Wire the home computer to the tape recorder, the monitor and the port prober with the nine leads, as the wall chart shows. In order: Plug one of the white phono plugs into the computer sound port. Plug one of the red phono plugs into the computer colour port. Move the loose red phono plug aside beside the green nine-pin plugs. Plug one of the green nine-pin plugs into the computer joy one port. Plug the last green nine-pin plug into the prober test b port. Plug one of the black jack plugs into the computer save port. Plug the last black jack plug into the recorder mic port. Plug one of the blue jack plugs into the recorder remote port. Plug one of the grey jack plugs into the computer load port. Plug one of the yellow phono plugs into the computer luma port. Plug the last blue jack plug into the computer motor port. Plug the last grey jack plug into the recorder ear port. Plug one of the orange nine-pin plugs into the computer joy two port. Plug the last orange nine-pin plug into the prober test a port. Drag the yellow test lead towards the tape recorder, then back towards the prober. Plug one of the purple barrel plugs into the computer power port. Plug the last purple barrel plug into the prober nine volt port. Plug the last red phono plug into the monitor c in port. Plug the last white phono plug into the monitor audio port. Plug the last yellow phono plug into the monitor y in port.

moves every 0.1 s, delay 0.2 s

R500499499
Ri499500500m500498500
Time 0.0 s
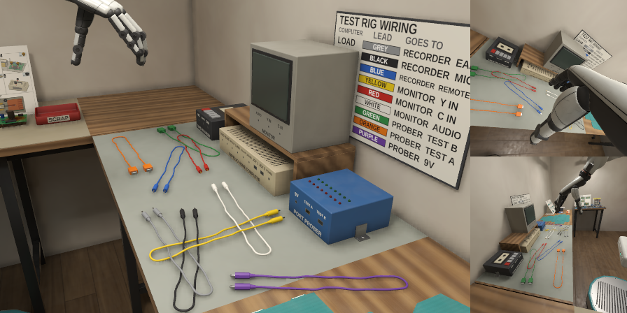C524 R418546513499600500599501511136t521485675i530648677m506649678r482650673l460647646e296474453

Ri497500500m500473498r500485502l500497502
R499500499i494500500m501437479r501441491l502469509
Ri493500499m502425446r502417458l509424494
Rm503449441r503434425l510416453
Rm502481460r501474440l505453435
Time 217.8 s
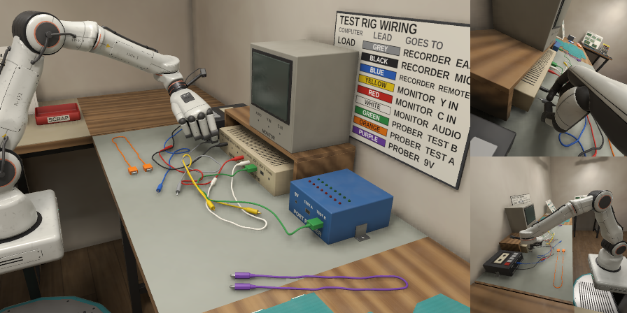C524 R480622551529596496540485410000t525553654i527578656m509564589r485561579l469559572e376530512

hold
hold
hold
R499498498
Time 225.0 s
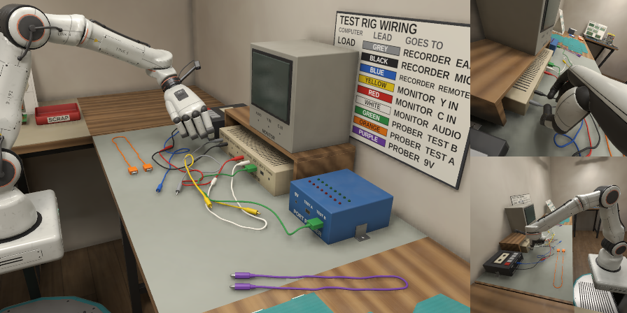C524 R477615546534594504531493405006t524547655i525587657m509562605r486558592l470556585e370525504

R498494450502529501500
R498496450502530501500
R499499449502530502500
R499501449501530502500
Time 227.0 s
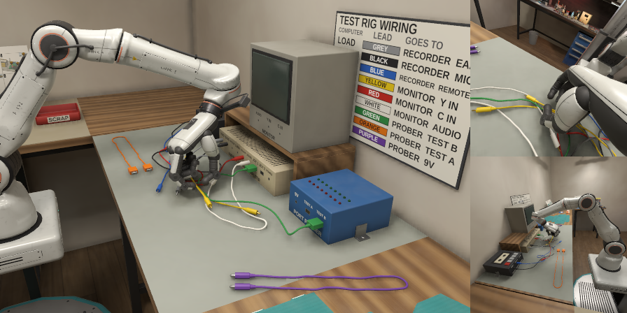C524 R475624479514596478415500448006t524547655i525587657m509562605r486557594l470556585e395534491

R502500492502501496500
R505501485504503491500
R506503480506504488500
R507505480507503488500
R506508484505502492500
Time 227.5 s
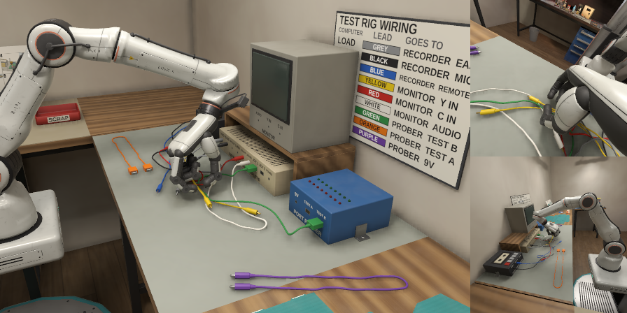C524 R478624475522596480414509450006t524547655i525587657m509562605r486557594l470556585e392531488

R503510491
R501511496
R500508497
hold
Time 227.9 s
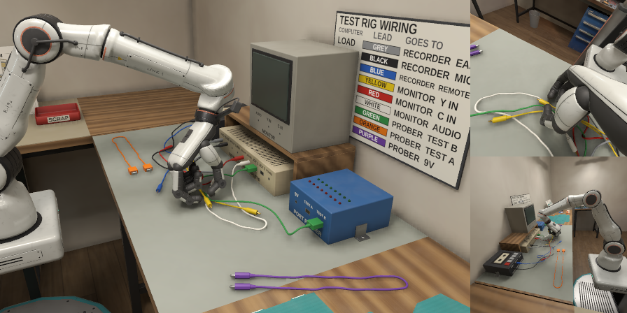C524 R480628470530594485414520453006t524547655i525587657m509562605r486557594l470556585e390530486

R499501499
hold
hold
hold
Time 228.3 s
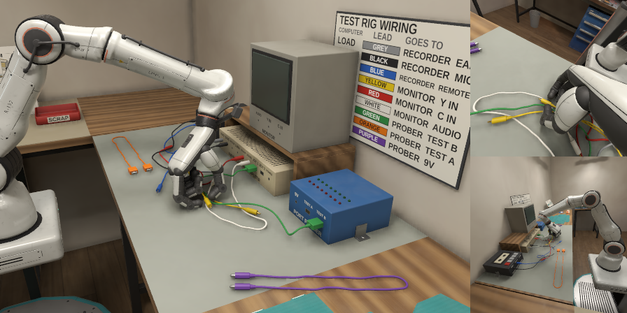C524 R480630469530594485414520453005t524547655i525586656m509562605r486557594l470556585e391530486

hold
hold
Ri499501501
Rt500503500i500497501
Rt500505500i500496501
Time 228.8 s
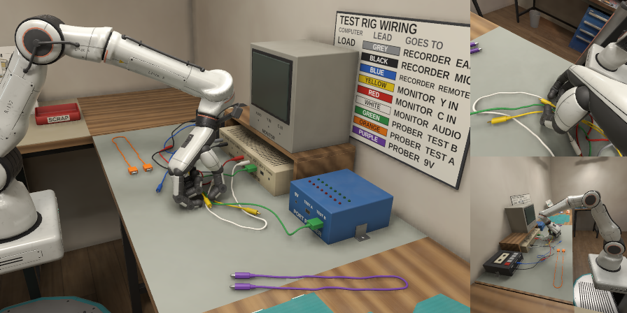C524 R480630469530594485414520453005t524547655i525586656m509562605r486557594l470556585e391531486

Ri500495500
Rt500504500i500495500
Rt500498500i500495500
R500500500t501504497i501495497m500500499r500500499
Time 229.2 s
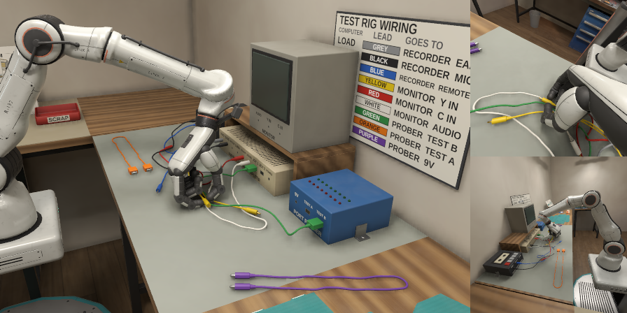C524 R480630469530594485414520453000t524552655i526581657m509562605r486557594l470556585e391531485

Rt502515493i503486492m500500496r500501496l500501497
Rt504524487i505479486m500500495r500500496l501500496
R499498500i504480488m500500495r500500496l501501496
R499494500t503519490i503484491m500500495r500500496l501501496
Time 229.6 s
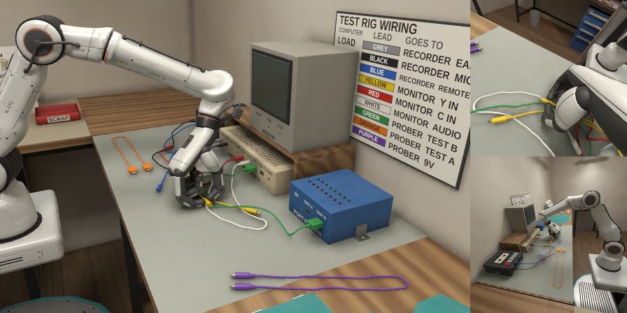C524 R481630469530594485414520453000t524552654i526578655m509562601r486557590l470556582e391531486

R499489500t502515493i502488494m500500496r500500496
R499485500t502512495i500491496m500500496r500501496l500501497
R499484501m500500496r500501496l500501497
R499484503i502490495m500500496r499501496l500501497
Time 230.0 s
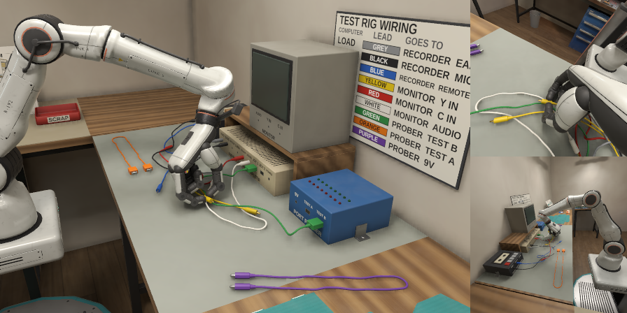C524 R481627469530594485414520453000t522553654i527578655m509562596r486557586l470557578e390530485

R499485504t503513494m500500496r499501496l500501497
R499488503
R499492502m500502498r500502498l500501498
R499496501
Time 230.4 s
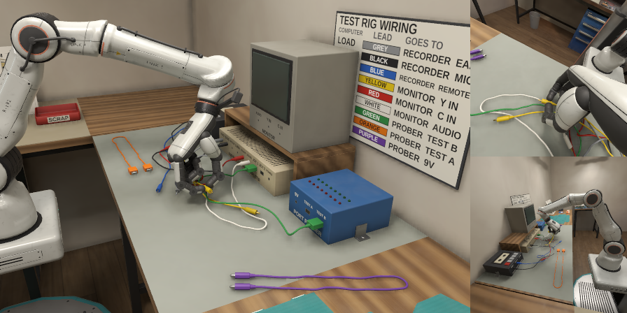C524 R481620471530594485414520453000t523553655i526578656m509562591r486559581l469559574e388529486

hold
hold
hold
hold
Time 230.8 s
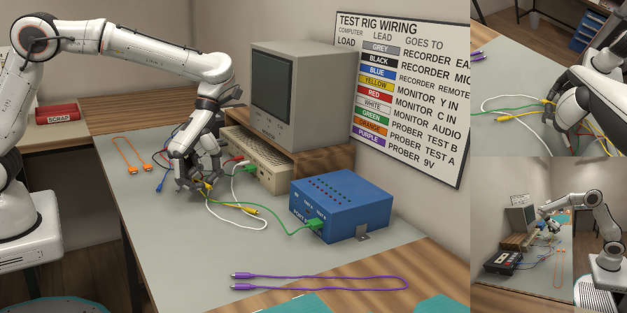C524 R481619471530594485414520453000t523553655i526578656m509564589r486560580l469560572e388529486

hold
R499499501
hold
hold
hold
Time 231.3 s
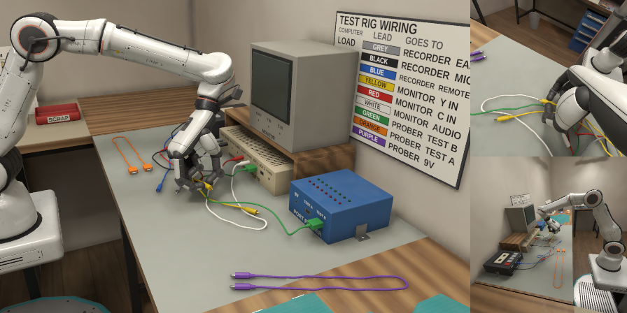C524 R481619471530594485414520453000t523553655i526578656m509564589r486560580l469560572e388529486

R500496506499498500500
R501492514498494500500
R501488523496486501500
R501487529493479502500t503514493i502488494r499501499
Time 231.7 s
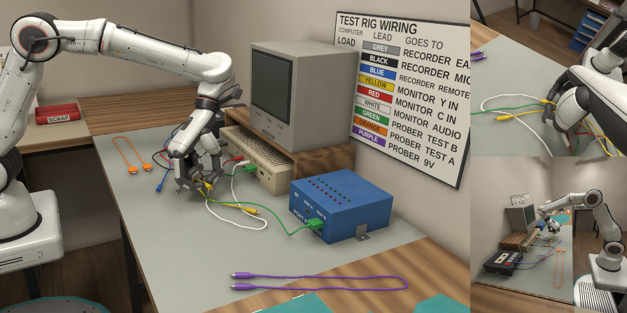C524 R481619473530594485415520451000t523553655i526578656m509564589r486560580l469560572e388529487

R500487535491474502500
R500488537491473502500t504516492i503486493
R500490539491471502500t504519491i503484491r500501500
R500495539490471502500t504521489i503482489
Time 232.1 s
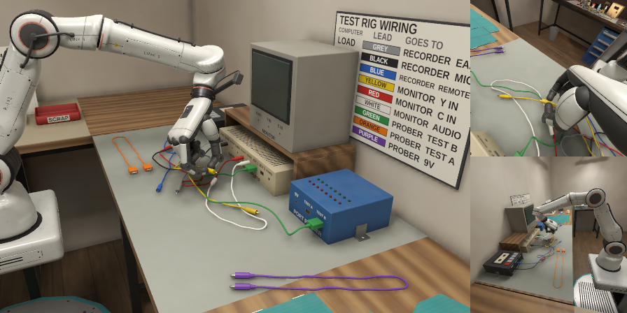C524 R482613486532594486435511424000t523553655i526578656m509564589r485561579l469560572e383527493

R500500540490471502500t505523487i501480487
R501505539491472502500t506525485i500478485
R502510538492471502500
R503513536492471502500
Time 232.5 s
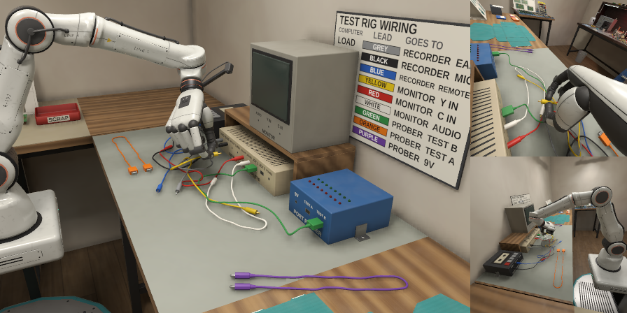C524 R482612504535593486473496404000t522554655i527578656m509564589r486561579l469560572e377526498

R507514532492473501500
R511513526493477501500
R514511518496483501500
R515509511498490500500
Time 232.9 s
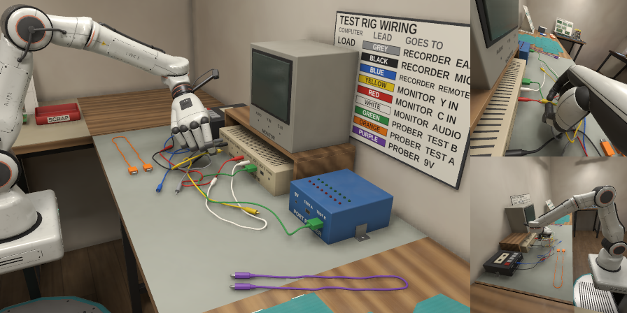C524 R485618519537592489514483403000t522554654i526578656m509564589r486561579l469560572e375526501

R514507506500496500500
R512505504
R507502501t506522488i504480487m500501499
Rt506519490i504483490r500501499l500500499
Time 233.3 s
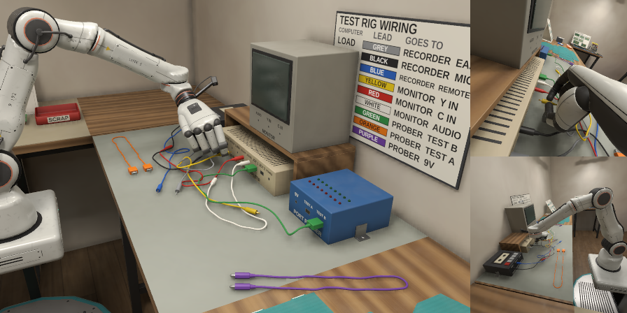C524 R491622524537593490527479406000t522554654i526578656m509564589r486561579l469560572e378528503

Rt505514493i503487493m500501497r500502498l500501498
Rt504511494i502489494m500500498r500501498
Rm500499500r499500500l501500500
Rt503512494l501499501
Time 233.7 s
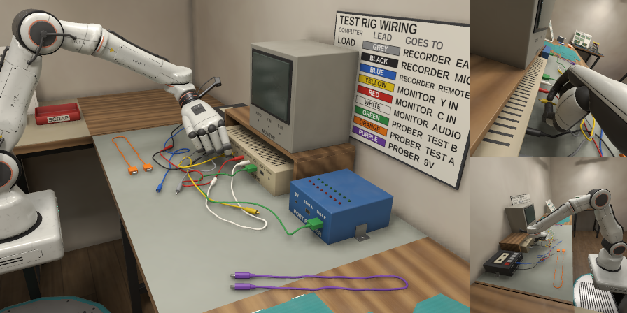C524 R492623525537593491527480406000t523553655i528578656m509565587r486562578l468560571e379528504

hold
hold
hold
R499498499
hold
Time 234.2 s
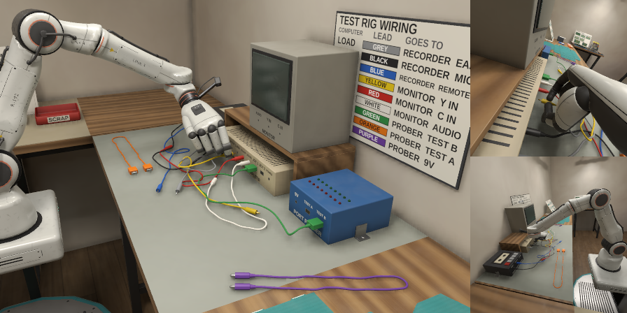C524 R493623525537592491527480406000t523553655i526577656m509564588r485562579l468560571e379528504

hold
hold
hold
hold
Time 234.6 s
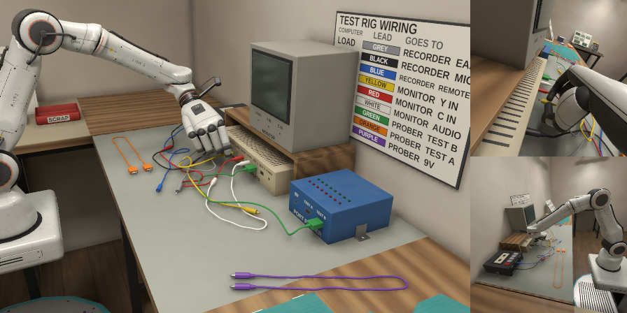C524 R492622525537592491527480406000t523553655i526577656m509564588r485562579l468560571e379528504

hold
hold
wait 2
R500499498501495497500
R499499498501491494500
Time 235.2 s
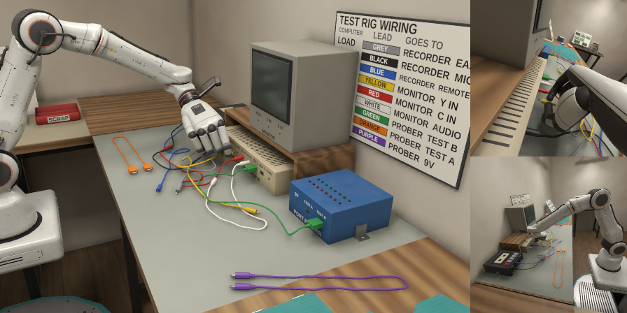C524 R492622525537592491527480406000t523553655i526577656m509564588r485562579l468560571e379528504

R498499498502490494500t503513494i503488493m500500501l501500501
R499499500502492495500t503516492i503486491
R501499500501496497500t503518491i503484490
R502499500t504521489i503481488
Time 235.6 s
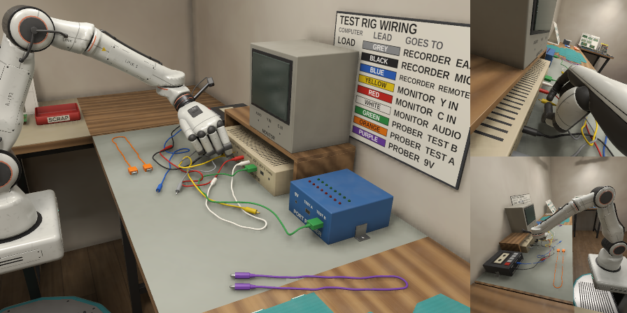C524 R493622524544590497537479409000t523553655i527577656m509564588r485562579l468560572e374525500

Rt504517492i503485491m500501499r500500499l500500499
Rt503512495i502489494
hold
Rm500500501l501500501
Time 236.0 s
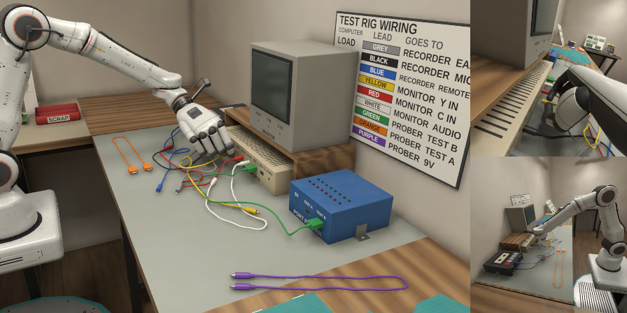C524 R494622525546589499538479410000t523553655i527577656m509564588r485562579l468560571e374525500

hold
hold
R499499500499503503500
R499499500498507506500
R499499500498508507500t503513494i502488493r500500501
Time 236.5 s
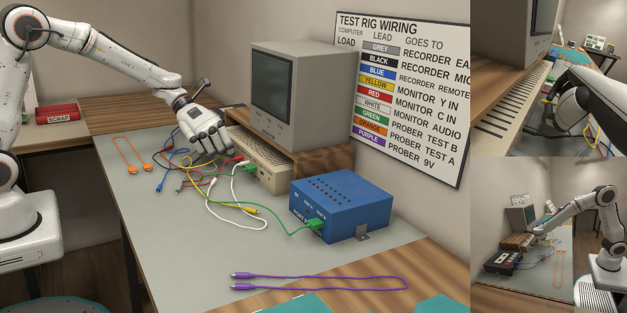C524 R494622525545589498538479410000t523553655i526577656m509565589r485562579l468560572e374525500

R499499500498507506500
R500499500499504503500t503516492i503486491
R501499500t503515493r500500499
Rt503512494i503488493
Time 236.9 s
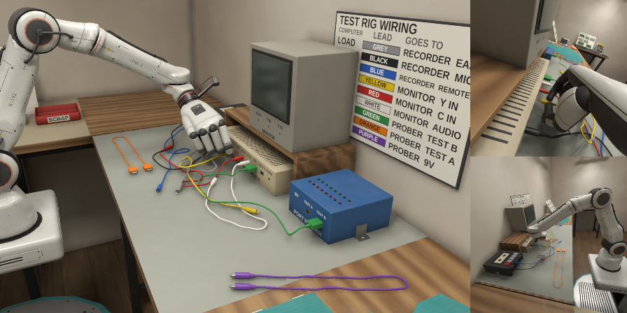C524 R493622525536593491530479407000t523553655i526577656m509565589r485562580l468560572e379528504

R500499499500500500500t503512495i502489494
hold
Ri501489493
hold
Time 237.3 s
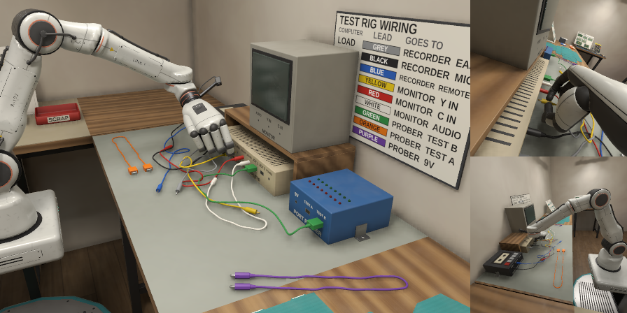C524 R493622525536593491530480407000t523553655i526577656m509565589r486561579l468560572e380528504

hold
R499499498502497495500
R498499497504493490500
R496499497504492489500t503513494i503488493
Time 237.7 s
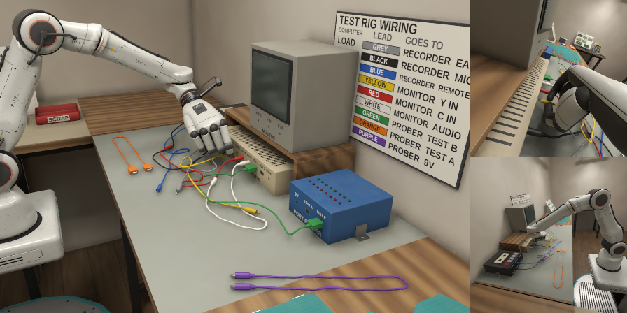C524 R494622525538592492531479407000t523553655i526578656m509565589r486561579l468560572e378528503

R497500498503493491500t503516492i503485491m500499500
R500500500502496495500t503518491i503483489
R501499500t504520489i504481487
Rt504520490i504481488
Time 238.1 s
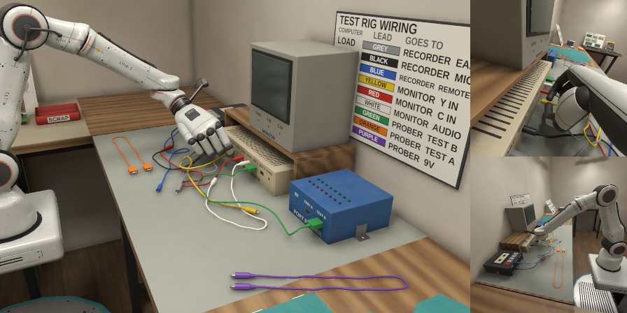C524 R493622525550587500537479409000t523553655i526577656m509564589r486561579l468560572e373525499

R500499499t503515493i502485491m500501498r500501499l500500499
Rt503511495i502489493
Rm500501500r500500499l501500500
Rm500500501
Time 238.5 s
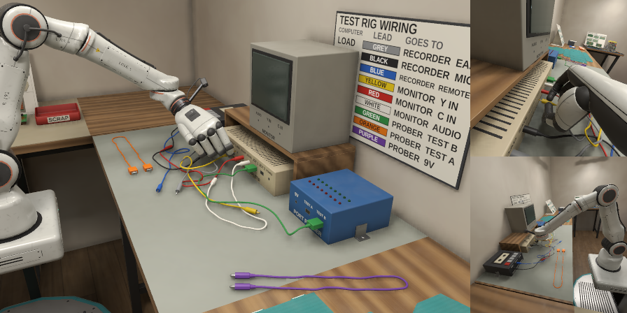C524 R494622525550587501537480409000t523553655i526578656m509565587r486562578l468560571e373525499

hold
R499499499500501501500
R499499499498504504500
R498498500497507508500
R498499501497507510500t503513494i503487492m500499501r500500501
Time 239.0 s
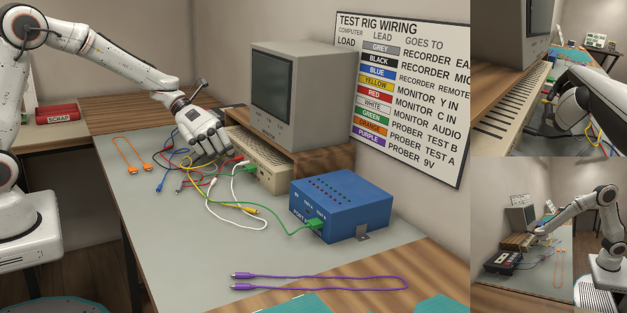C524 R494622525549587500536480409000t523553655i526578656m509565588r486562578l468560571e374525500

R499499500497506509500t503515493i503485491
R501500499498504505500
R502499500t502511495i502489493r499500499
hold
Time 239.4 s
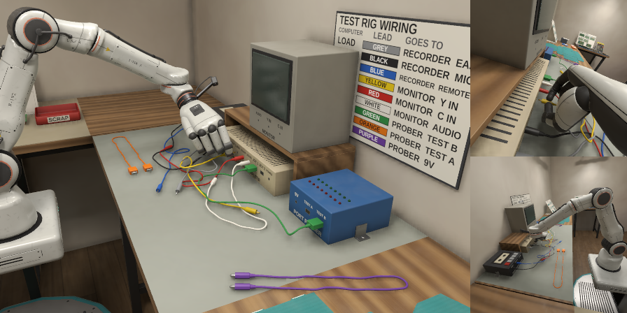C524 R493622525538592492530480407000t523553655i526578656m509564589r486562579l468560572e378528503

hold
hold
R500499500
R502499501
R502499502
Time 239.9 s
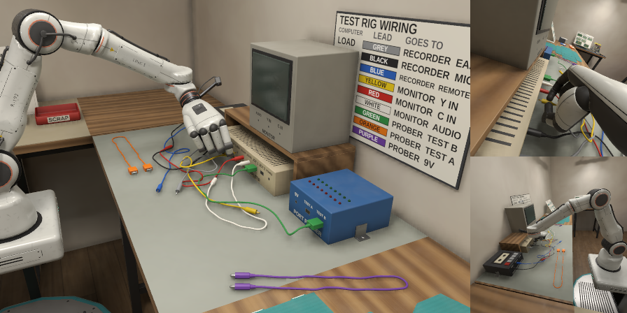C524 R493622525537593491529480407000t523553655i526578656m509564589r485562579l468560572e379528504

R502499501
R502499500
R502499500
R503499501t503512495i503487492r500500501
